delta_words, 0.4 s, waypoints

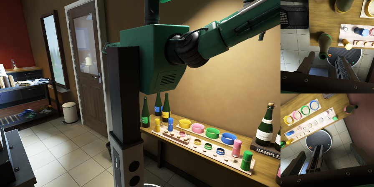R 514 -18 800, 0 100 0, 52 0 -85, 110. L 63 364 1288, 0 100 0, 65 0 -76, 62. Base. Camera 700, -1 30 96, 100 2 0

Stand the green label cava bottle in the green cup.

R right 0 tipaway 0 L left 26 down 23 near 10 ccw 3 B500500500
